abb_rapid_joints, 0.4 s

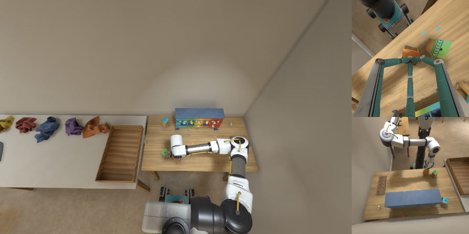R joints 69 24 -103 120 63 -81 73, 394 24 922, 0 0 -100, 90 44 0, 6, tips 0 -10 198, 8 4 198, -8 4 198. Torso joints 527. Base. Camera 42 -2 2039, 54 4 -84, 8 -100 0
MoveAbsJ [69.2,24.5,-103.1,119.5,62.5,-81.5,73.1], vmax, fine, tool0;
g_MoveTo 5.5;
Set_thumb [0.0,-9.6,198.2];
Set_index [7.7,4.0,198.0];
Set_middle [-8.2,4.3,197.8];
Set_torso [527.3];
Set_base [0.0,0.0,0.0];

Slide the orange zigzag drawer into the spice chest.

MoveAbsJ [70.4,24.8,-103.3,120.9,63.5,-81.6,74.0], vmax, fine, tool0;
g_MoveTo 35.3;
Set_thumb [0.0,-23.4,199.9];
Set_index [20.5,12.2,200.0];
Set_middle [-20.4,11.5,199.8];
Set_base [0.1,0.0,0.0];
